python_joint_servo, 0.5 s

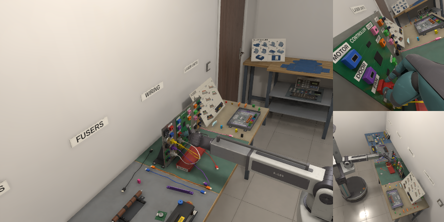R joints 15 91 185 -54 -48 145, 835 -326 1023, 88 -24 -42, -33 -93 -15, 0, tips 11 39 121, 16 64 123, 7 33 70, -8 29 64, -17 31 57. Torso joints 601. Base. Camera 373 1015 1964, 34 -81 -47, -93 -35 -6
arm.servo_j([0.259, 1.582, 0.185, -0.948, -0.831, 2.530])
arm.gripper.move(0.000)
arm.move_thumb(0.011, 0.039, 0.121)
arm.move_index(0.016, 0.064, 0.123)
arm.move_middle(0.007, 0.033, 0.070)
arm.move_ring(-0.008, 0.029, 0.064)
arm.move_little(-0.017, 0.031, 0.057)
torso.move(0.601)
base.move(0.000, 0.000, 0.000)

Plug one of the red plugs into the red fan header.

arm.servo_j([0.264, 1.573, 0.185, -0.959, -0.785, 2.536])
arm.move_thumb(0.018, 0.060, 0.112)
arm.move_index(0.019, 0.040, 0.115)
arm.move_ring(-0.008, 0.029, 0.063)
arm.move_little(-0.017, 0.031, 0.058)
